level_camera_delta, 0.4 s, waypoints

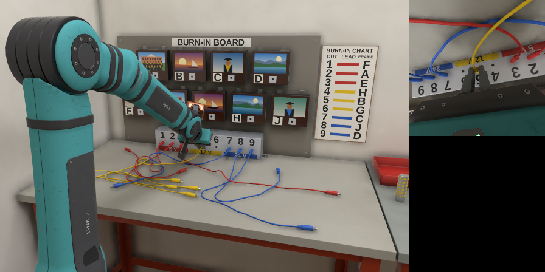R -14 424 1212, 23 62 75, -96 0 30, 11. Camera 1277, 0 30 95, 100 1 0

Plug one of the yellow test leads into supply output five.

R504512511500500500489
